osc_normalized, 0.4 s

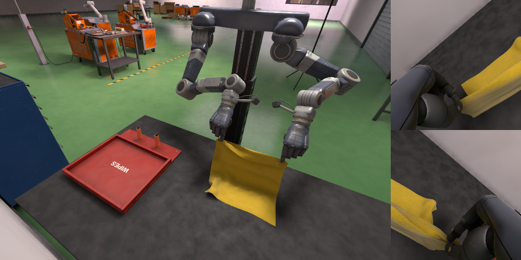R 481 102 167, 10 0 -100, 100 0 10, 0, tips 13 30 124, 18 44 123, 7 45 62, -10 43 56, -22 42 51. L 465 350 167, 10 0 -99, -99 1 -10, 0, tips 16 -49 121, 16 -62 124, 6 -45 63, -10 -43 56, -22 -42 51. Base. Camera 1064 283 654, -71 -37 -59, -48 88 3

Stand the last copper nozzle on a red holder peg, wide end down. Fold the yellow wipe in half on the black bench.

[-0.024, 0.014, -0.054, 0.000, 0.000, 0.000, 1.00, 0.000, 0.000, 0.000, 0.000, 0.000, 0.000, 0.000, 0.000, 0.000, 0.000, 0.000, 0.000, 0.000, 0.000, 0.000, -0.029, 0.011, -0.057, 0.000, 0.000, 0.000, 1.00, 0.000, 0.000, 0.000, 0.000, 0.000, 0.000, 0.000, 0.000, 0.000, 0.000, 0.000, 0.000, 0.000, 0.000, 0.000, 0.000, 0.000, 0.000]
